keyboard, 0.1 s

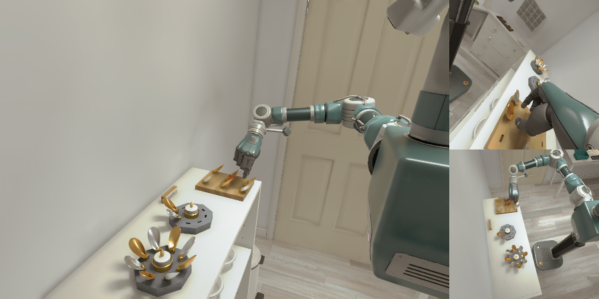R 100 418 861, -18 98 -8, -31 -14 -94, 12, tips 15 28 125, 15 66 126, 6 44 74, -10 40 66, -22 39 59. Camera 490, 2 36 93, 100 -6 0

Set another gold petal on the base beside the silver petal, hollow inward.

> a1 f10 x1
